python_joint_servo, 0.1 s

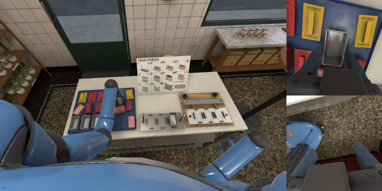R joints 44 -3 113 0 -110 -58, 316 -444 982, 0 0 -100, 23 -97 0, 94. L joints 10 13 84 -1 -85 5, 557 304 936, 20 5 -98, 27 -96 0, 65. Torso joints 831. Base. Camera 99 13 1744, 54 10 -84, 19 -98 0
right.servo_j([0.769, -0.051, 1.972, 0.001, -1.923, -1.005])
right.gripper.move(0.094)
left.servo_j([0.176, 0.234, 1.465, -0.018, -1.490, 0.092])
left.gripper.move(0.065)
torso.move(0.831)
base.move(0.000, 0.000, 0.000)

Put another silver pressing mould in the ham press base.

left.servo_j([0.171, 0.247, 1.403, -0.024, -1.443, 0.118])
